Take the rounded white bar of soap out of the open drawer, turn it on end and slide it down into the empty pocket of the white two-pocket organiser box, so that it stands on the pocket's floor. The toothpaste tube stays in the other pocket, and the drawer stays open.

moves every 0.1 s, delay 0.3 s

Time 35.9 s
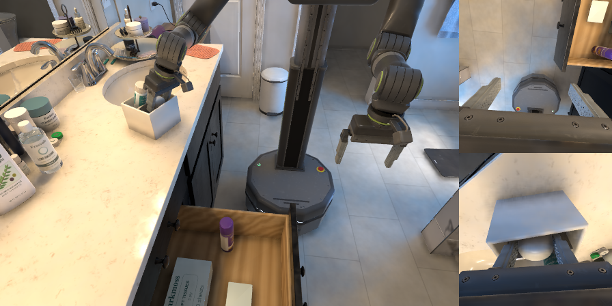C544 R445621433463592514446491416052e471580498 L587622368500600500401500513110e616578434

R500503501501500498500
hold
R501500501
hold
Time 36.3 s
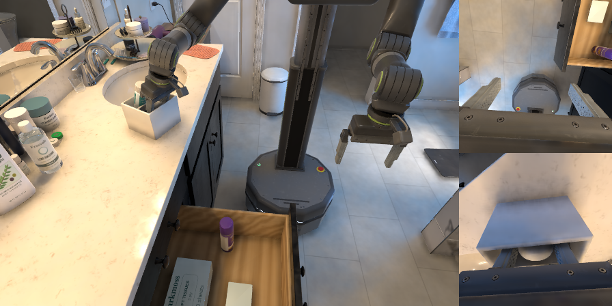C544 R444625433471594518445499416052e471580496 L587622368500600501401500513110e616578434

hold
R501500501500500499513
hold
hold
hold
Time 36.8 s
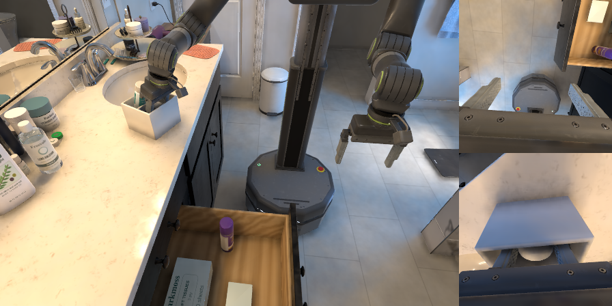C544 R443625433471594518445499416052e471580495 L587622368500600500401500513110e616578434

hold
hold
R501496501500500501500
R502493501
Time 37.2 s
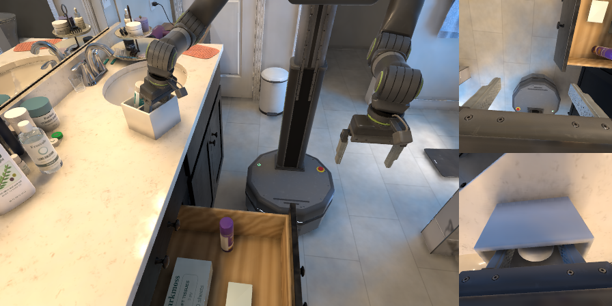C544 R443625433472594518446500416065e471580495 L587622368500600501401500513110e616578434

R503487500499499501500
R504481499498499502500
R506476499497499504500
R508473498495499505500
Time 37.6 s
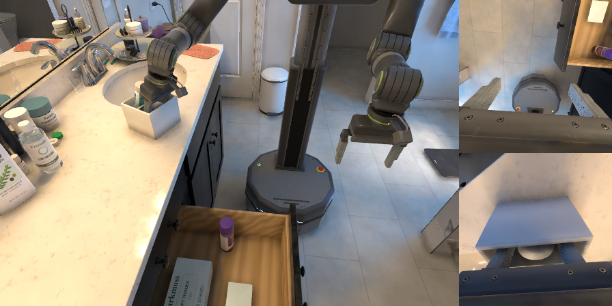C544 R444624433471594518445499416065e470579495 L587622368500600500401500513110e616578434

R512473497492499506505
R518476496490498508500
R524483494487497510514
R530489493483496511500
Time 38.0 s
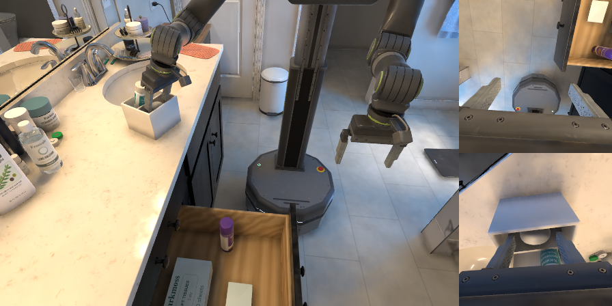C544 R446615431466593513447492415065e468577497 L587622368500600501401500513110e616578434

R533493492482496512516
R533494493482496512500
R527495495485496510503
R519496497490498507500
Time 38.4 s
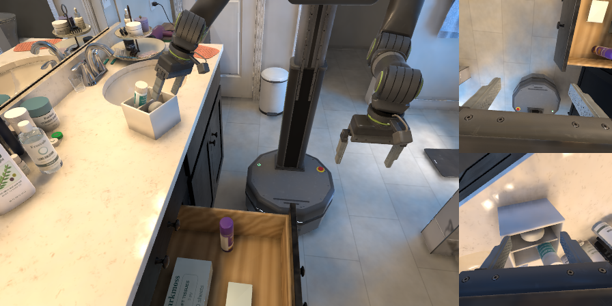C544 R455607428452588493454468417079e474583501 L587622368500600501401500513110e616578434

R510498498495499504500
R504499499
hold
hold
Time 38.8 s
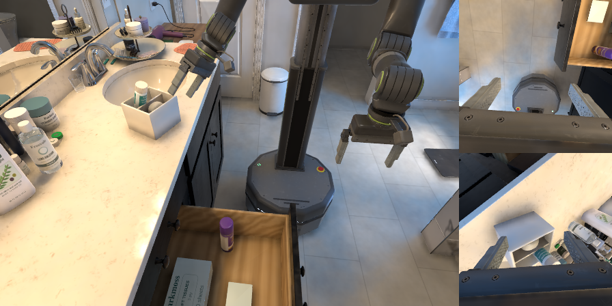C544 R467605426441576472464445425090e493595506 L587622368500600500401500513110e616578434

hold
hold
hold
R502499501
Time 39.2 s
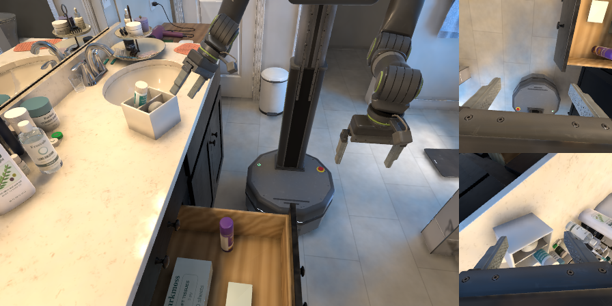C544 R468605425440575471465443425090e495596507 L587622368500600500401500513110e616578434

hold
hold
hold
hold
hold
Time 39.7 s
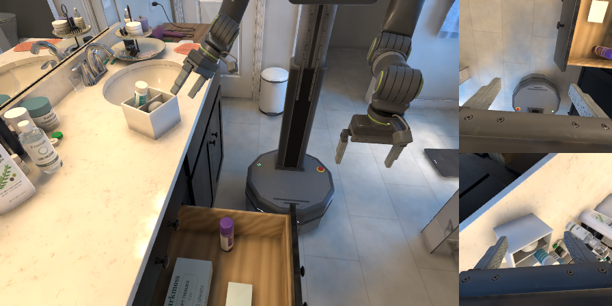C544 R468605425440575471465443425090e495597506 L587622368500600501401500513110e616578434

hold
hold
hold
hold
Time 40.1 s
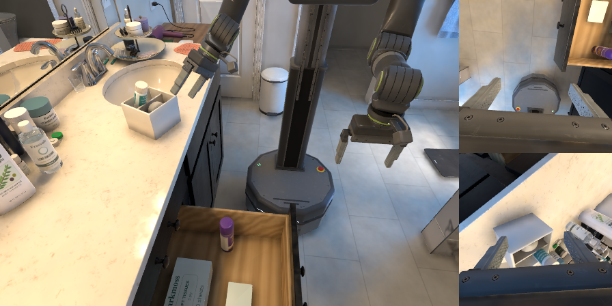C544 R468605425440575471465443425090e495597506 L587622368500600500401500513110e616578434

hold
hold
hold
hold
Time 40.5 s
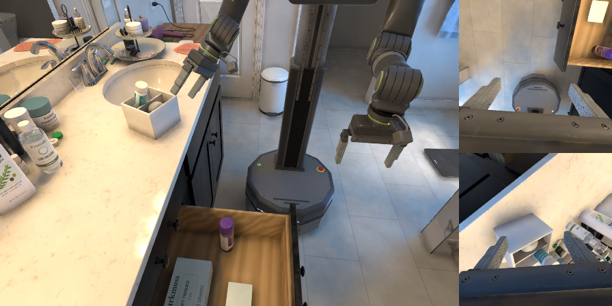C544 R468605425440575471465443425090e495597506 L587622368500600500401500513110e616578434

done
